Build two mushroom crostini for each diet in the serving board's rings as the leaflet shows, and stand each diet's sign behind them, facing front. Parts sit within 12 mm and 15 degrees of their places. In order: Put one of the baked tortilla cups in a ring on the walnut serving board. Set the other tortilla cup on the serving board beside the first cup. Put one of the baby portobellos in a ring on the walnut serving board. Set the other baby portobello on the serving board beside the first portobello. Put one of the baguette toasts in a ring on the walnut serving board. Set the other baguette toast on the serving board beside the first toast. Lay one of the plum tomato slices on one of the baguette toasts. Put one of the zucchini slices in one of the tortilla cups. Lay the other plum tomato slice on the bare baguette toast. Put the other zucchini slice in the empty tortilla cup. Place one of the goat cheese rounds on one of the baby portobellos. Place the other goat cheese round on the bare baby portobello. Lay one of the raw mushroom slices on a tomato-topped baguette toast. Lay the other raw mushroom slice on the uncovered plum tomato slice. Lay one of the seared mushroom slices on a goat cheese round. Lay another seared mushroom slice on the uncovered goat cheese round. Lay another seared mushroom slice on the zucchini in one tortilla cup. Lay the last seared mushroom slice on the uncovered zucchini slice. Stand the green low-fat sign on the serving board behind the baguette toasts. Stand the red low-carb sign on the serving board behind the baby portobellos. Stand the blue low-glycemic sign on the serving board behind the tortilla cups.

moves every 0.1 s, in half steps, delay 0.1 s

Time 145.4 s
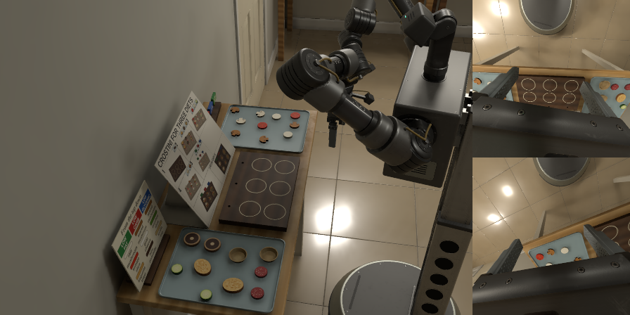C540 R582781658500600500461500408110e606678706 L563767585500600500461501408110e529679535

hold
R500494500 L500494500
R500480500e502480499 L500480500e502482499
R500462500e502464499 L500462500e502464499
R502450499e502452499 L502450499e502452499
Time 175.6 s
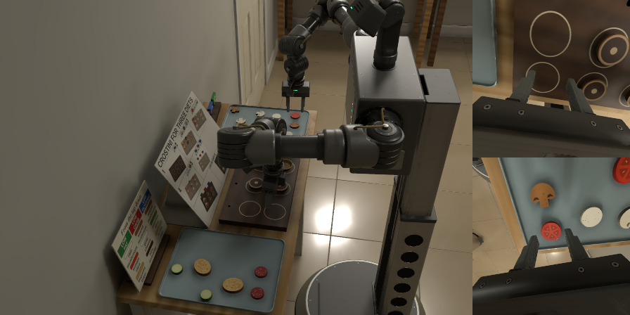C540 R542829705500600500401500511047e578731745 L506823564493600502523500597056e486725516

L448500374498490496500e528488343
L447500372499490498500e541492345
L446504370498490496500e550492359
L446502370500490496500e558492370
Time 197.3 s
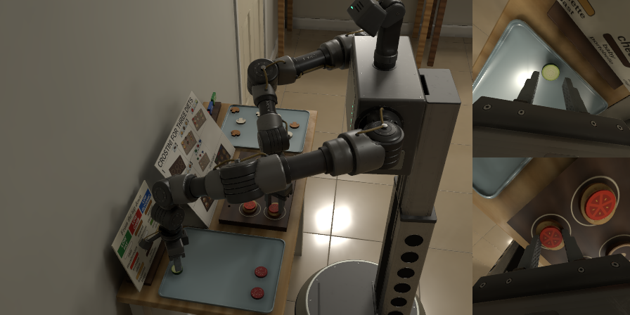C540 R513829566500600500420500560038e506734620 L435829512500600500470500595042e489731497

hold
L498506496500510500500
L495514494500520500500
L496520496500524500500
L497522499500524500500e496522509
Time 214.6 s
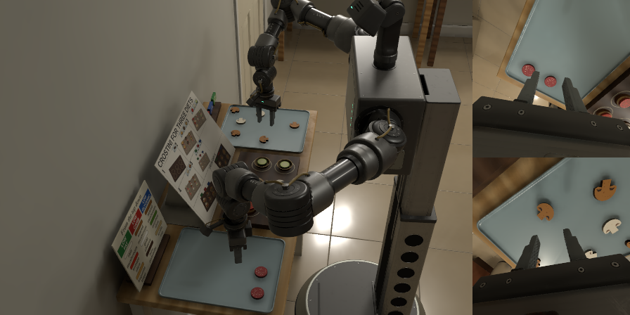C540 R509820682499600500412500548043e538719726 L482807500500600500487500599042e515713455

R486506632502494499500
R485512622502494499500
R486524601
R492536569500496500500
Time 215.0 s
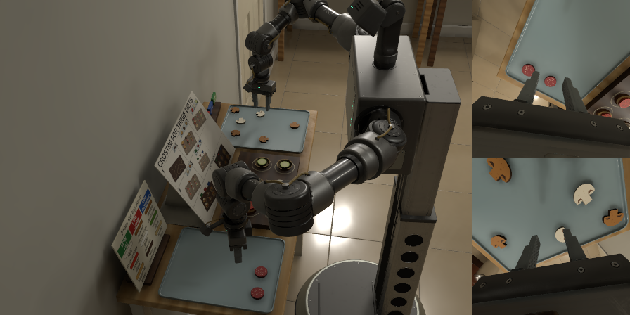C540 R507823707500600500411500545043e550723735 L482807500500600500487500599042e515714455

R497538535
R497530513501498502500
hold
R499504498
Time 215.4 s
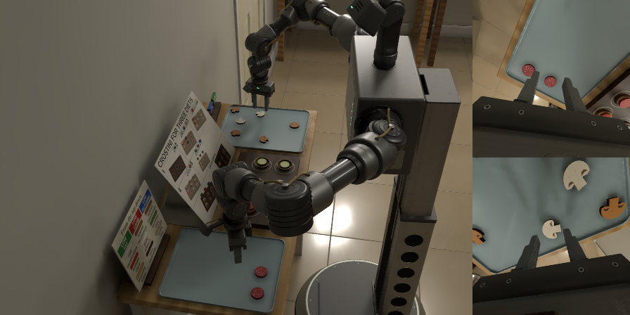C540 R506829712500600500410500544043e551726735 L482807500500600500487500599042e515714455

hold
hold
R500518500
R500534500
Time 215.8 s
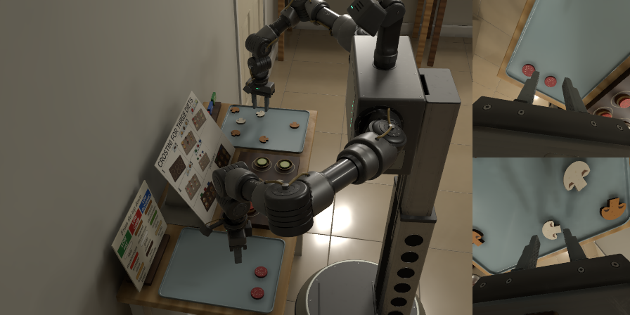C540 R506830711500600500410500544043e551727735 L482807500500600500487500599042e515714455

R500536500
R498524501500500500489
R500512500
hold
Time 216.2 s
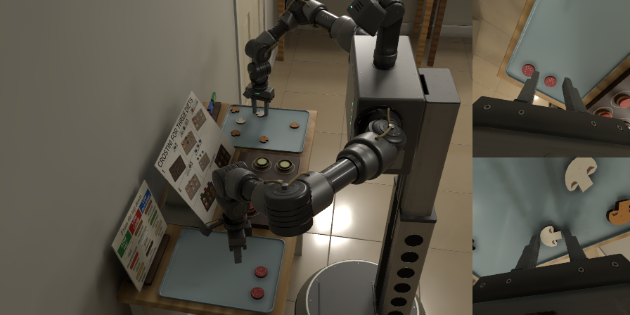C540 R506836712500600500410500544036e549730734 L482807500500600500487500599042e515714455

hold
R500496500
R500476500500502500500
R498452492500506500500
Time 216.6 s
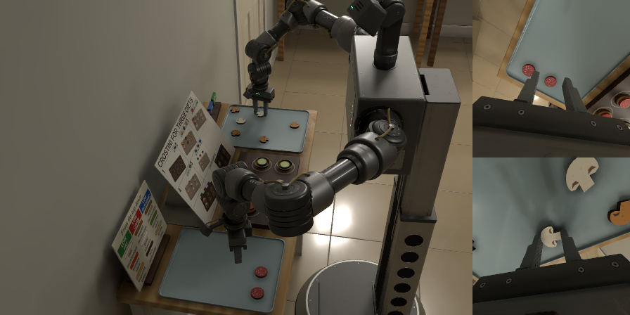C540 R506834711500600500410500544033e550729735 L482807500500600500487500599042e515714455

R497430463500522500500
R494424429500542500500
R492446394500556500500
R486476370500564500500
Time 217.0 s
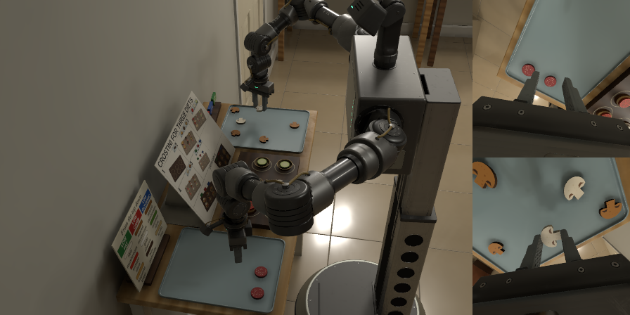C540 R505821699499600500424499565033e547723733 L482807500500600500487500599042e515714455

R486496357499570498500
R485500358500576500500
R488500360500582500500e407508413 Le498500501
R489498358500586500500e407510404
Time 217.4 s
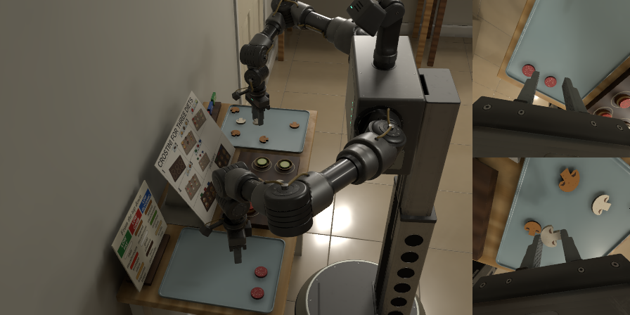C540 R502821671500600501466499594033e528726718 L482807500500600500487500599042e515714455

R489498358498588501500e413502394 Le500500500
R487500359498590501500e418494382 Le502500499
R485498360500594500500e426496376
R487498359499594498500e436502373
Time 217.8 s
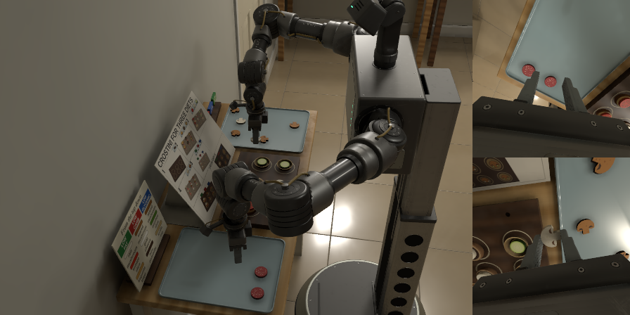C540 R499820642500600501527500596033e511725695 L482807500500600500487500599042e515714455

R488498360498592501500e448494370 Le500496500
R487498359498590501500e458494367
R488498360500588500500e468502366
R488496360500588500500e478496363
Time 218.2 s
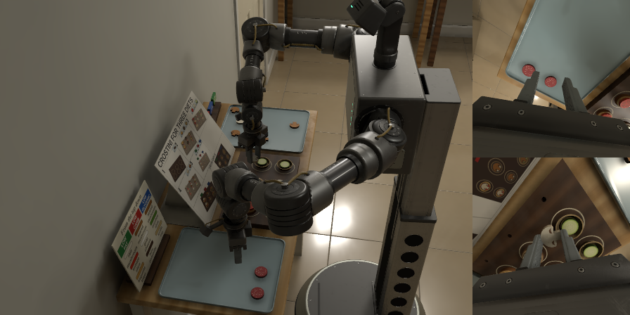C540 R496820614500600500578500562033e502725668 L482807500500600500487500599042e515713455

R487498359500584500500e489504362
R486498361501578502500e500494361 Le498500501
R490502369500572500500e508504369
R488502383499566503500e516508385
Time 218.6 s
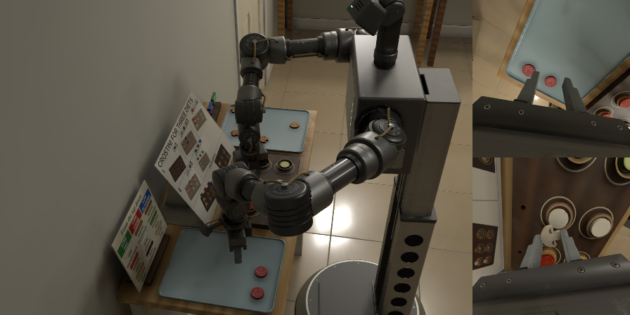C540 R493820586500600501599499512033e502725640 L482807500500600500487500599042e515713455

R493514405498556501500
R493524432498546501500
R495532464498528501500
R498530487
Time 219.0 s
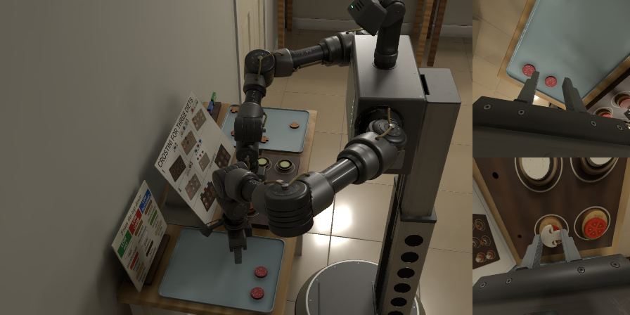C540 R492824571501600500598500479033e505731625 L482807500500600500487500599042e515713455

R500518500
R501508502
hold
hold
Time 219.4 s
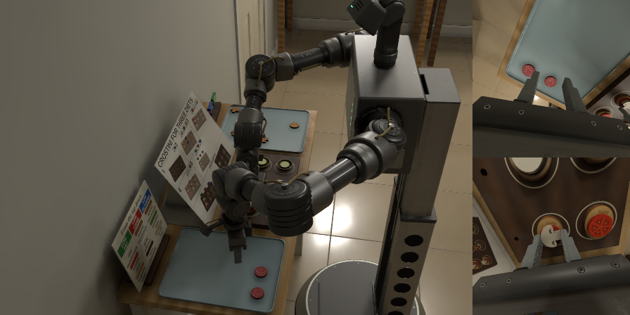C540 R492827571500600500598500479033e505733625 L482807500500600500487500599042e515713455

R500500500500500500509
hold
hold
hold
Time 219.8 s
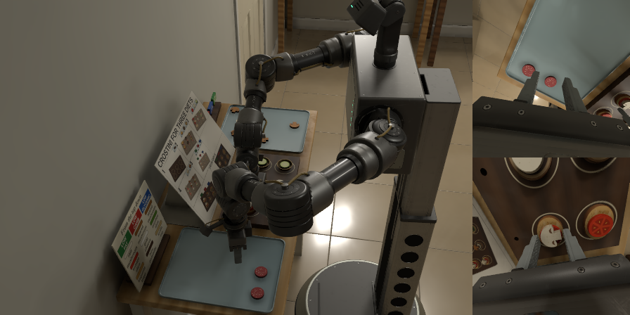C540 R492827570500600500598500479042e505733624 L482807500500600500487500599042e515713455

R500488504500498500500
R500468509500496500500
R497458535500488500500
R495466574500478500500
R491480612500466500500
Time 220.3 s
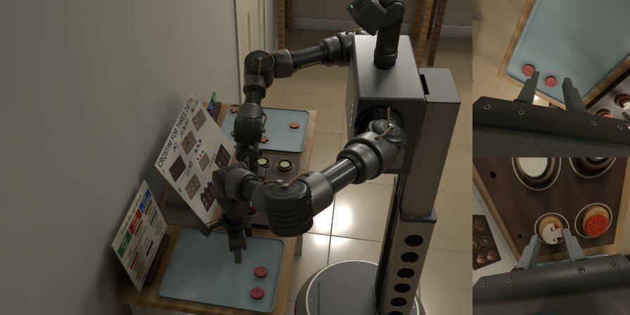C540 R492821575500600500599500485042e503727632 L482807500500600500487500599042e515713455

R492492631500458500500e483472623
R492498636500454500500e493470620
R494502635502452499500
R493502633502448499500
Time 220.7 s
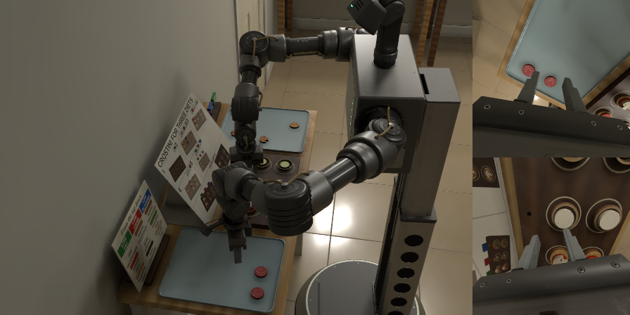C540 R490819601499600500599501514042e501722657 L482807500500600500487500599042e515713455

R493502633502446499500
R491500634500444500500
R491500634499442498500
R492502636499440498500e537476605
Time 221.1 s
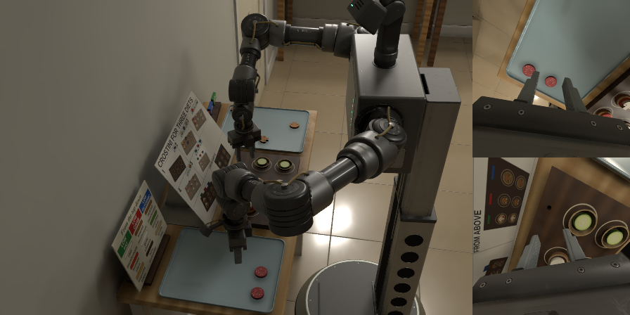C540 R489819628499600500587501550042e506719681 L482807500500600500487500599042e515713455

R492502636502438499500
R493500633503440501500
R492500631500442500500
R491502634500442500500e555506591
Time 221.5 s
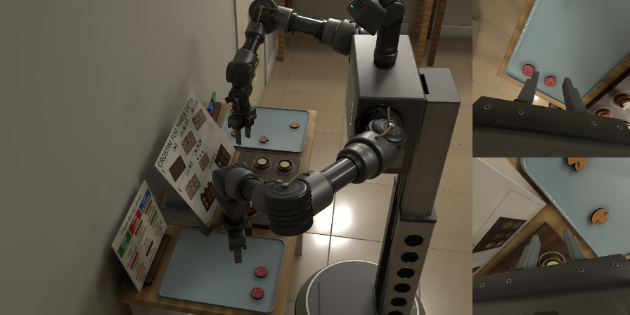C540 R487820655500600500559500581042e515715700 L482807500500600500487500599042e515713455

R490502637500444500500e562512592
R493502633500448500500e561516581
R492502631500450500500e556518568
R494512617502454499500e548524554
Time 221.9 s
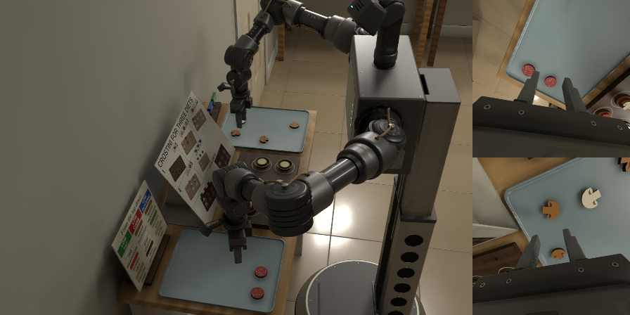C540 R486820682500600499525501597042e527718717 L482807500500600500487500599042e515713455

R495530597503458501500e530528532
R497542564501466502500e515524517
R496540533501478502500e504522507
R498530510500490500500e499524503
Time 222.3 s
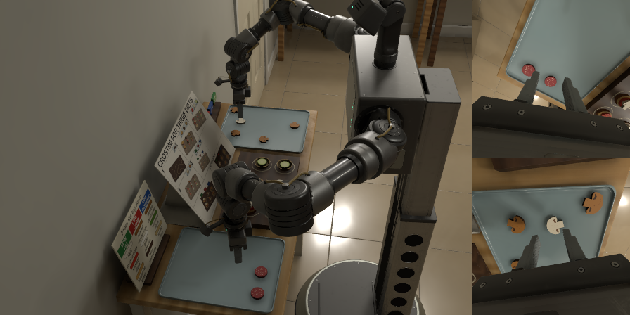C540 R485826700500600500498500600042e531723721 L482807500500600500487500599042e515713455

R499514503
hold
hold
hold
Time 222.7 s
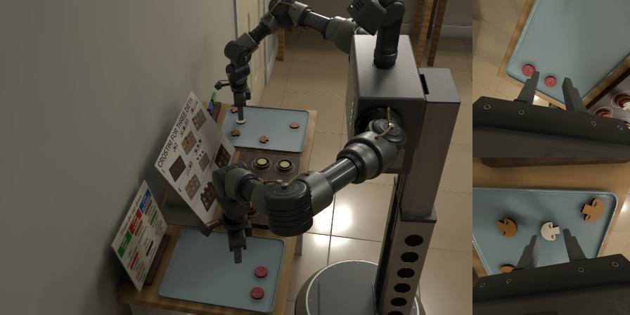C540 R485829701500600500496500600042e531725721 L482807500500600500487500599042e515713455

R502518499
R501536497
R502538499
R500526500500502500490
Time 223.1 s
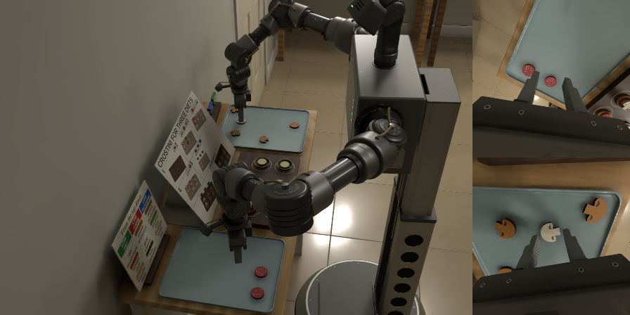C540 R485834700500600500496500600042e530728720 L482807500500600500487500599042e515713455

hold
hold
hold
R500498500
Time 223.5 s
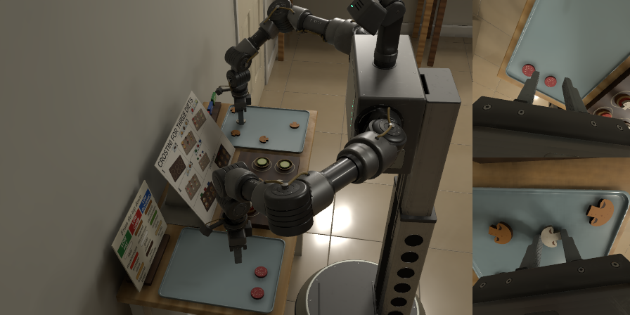C540 R485836700500600500497500600033e530729720 L482807500500600500487500599042e515713455

R499480498
R501454493500504500500
R507428470500514500500
R514420439500526500500
